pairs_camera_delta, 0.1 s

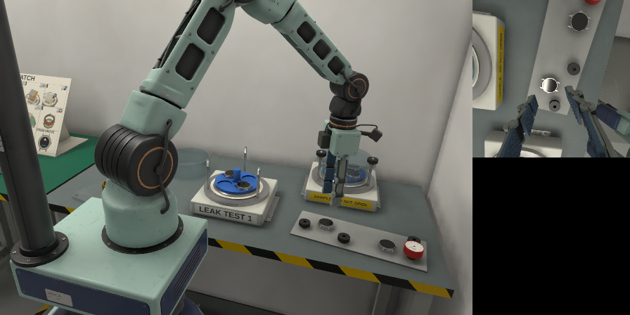R 248 89 954, -3 91 42, 10 42 -90, 54. Base. Camera 1437, 3 -91 -41

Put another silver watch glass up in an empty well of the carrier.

position x=+42 y=+26 z=-18 rotation rx=-0.1 ry=+6.7 rz=+2.3 grip=+3 | base forward=+0 left=+0 turn_left=+0.0
